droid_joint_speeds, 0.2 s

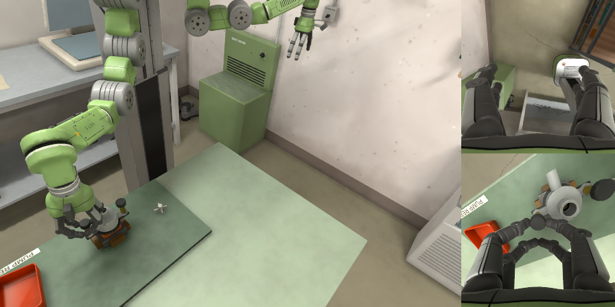R joints 62 2 46 60 127 138 14, 295 -598 122, -1 0 -100, 62 79 0, 21, tips 19 -18 146, 18 18 146, -18 6 142, -18 -6 142. L joints 39 -7 94 31 108 162 158, 418 473 288, 0 0 -100, 0 -100 0, 126, tips 18 74 147, 18 -74 147, -18 -74 147, -18 74 147. Torso joints 804. Base. Camera 775 -781 745, -35 67 -65, 85 52 8

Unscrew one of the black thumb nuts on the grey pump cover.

[0.01, 0.03, -0.06, 0.03, -0.01, 0.02, 0.26, 0.83, 0.000, -0.044, 0.013, 0.000, 0.056, 0.016, 0.000, 0.024, 0.006, 0.000, -0.023, 0.006, 0.00, 0.00, 0.00, 0.00, 0.00, 0.00, 0.00, 0.00, 0.000, 0.000, 0.000, 0.000, 0.000, 0.000, 0.000, 0.000, 0.000, 0.000, 0.000, 0.000, 0.000, 0.000, 0.000, 0.00]
